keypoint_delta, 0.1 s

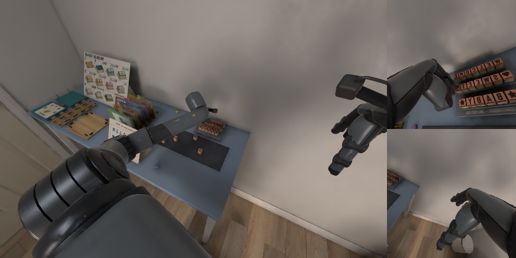R 294 239 182, 0 100 0, 65 0 76, 96, tips 17 -13 122, 29 106 123, 6 107 125, -18 107 121. L 41 568 630, 0 100 0, -15 0 -99, 0, tips 23 -44 81, 23 -47 124, 6 -44 75, -13 -40 67. Camera 622, 0 71 70, 100 0 0

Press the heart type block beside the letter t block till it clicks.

R500501502500499500500500500 L500513499498500498498500498t500499500i500499500m500500500r500500500
